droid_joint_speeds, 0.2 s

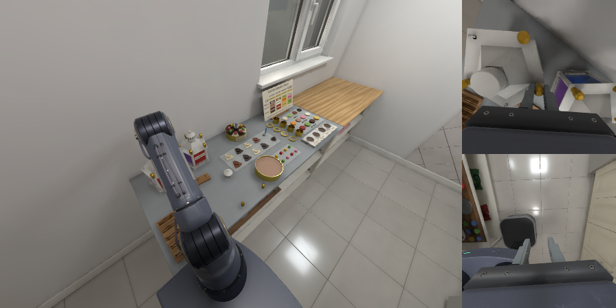R joints -27 -10 -30 118 -27 72 6, 301 -308 314, 0 0 -100, 0 -100 0, 35. L joints 76 37 0 60 -6 64 43, 185 751 157, -1 1 -100, 89 45 0, 18. Torso joints 561. Base. Head 47 46. Camera 25 61 796, 47 51 -72, 74 -68 0

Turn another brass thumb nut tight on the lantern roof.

[0.00, 0.00, 0.00, 0.00, 0.00, 0.00, 0.00, 0.68, 0.20, 0.02, 0.38, -0.02, -0.26, 0.04, -2.08, 0.87, 0.000, 0.000, 0.000, 0.00, 0.00, 0.00]
